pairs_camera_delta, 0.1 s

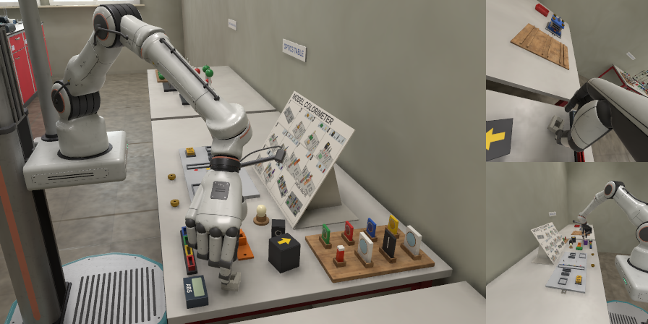R -30 214 851, 0 92 40, -16 39 -90, 31, tips 21 30 177, 22 103 178, 9 61 106, -14 57 94, -30 56 84. Base. Camera 592, -1 -92 -40

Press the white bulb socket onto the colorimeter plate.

position x=+0 y=+0 z=-1 rotation rx=+0.0 ry=+0.0 rz=+0.1 grip=-1 thumb thumb_x=+0 thumb_y=+0 thumb_z=+0 index index_x=+0 index_y=+0 index_z=+0 middle middle_x=+0 middle_y=+0 middle_z=+0 ring ring_x=+0 ring_y=+0 ring_z=+0 little little_x=+0 little_y=+0 little_z=+0 | base forward=+0 left=+0 turn_left=+0.0
